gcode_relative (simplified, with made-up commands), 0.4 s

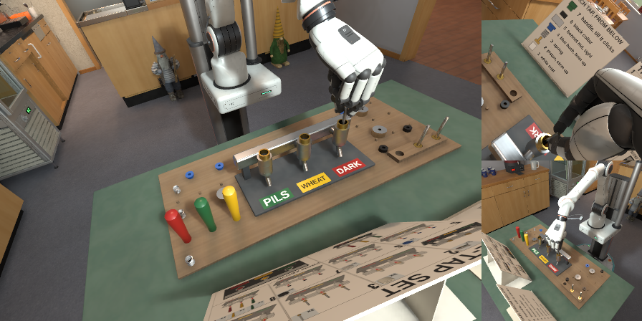R 649 106 184, 0 0 -100, 94 35 0, 0, tips 21 53 177, 23 81 178, 9 63 94, -14 59 85, -31 58 76. Base. Camera 1019 -261 518, -69 16 -70, 36 92 -14

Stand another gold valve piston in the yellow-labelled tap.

G91 G1 X0.0 Y0.0 Z0.0 A0.0 B0.0 C0.0 S5.5
M100 (thumb) -0.1 -5.2 -0.1
M100 (index) -1.0 2.3 -0.2
M100 (middle) 0.0 0.1 3.3
M100 (ring) 0.2 -3.3 4.6
M100 (little) 0.6 -2.0 4.1
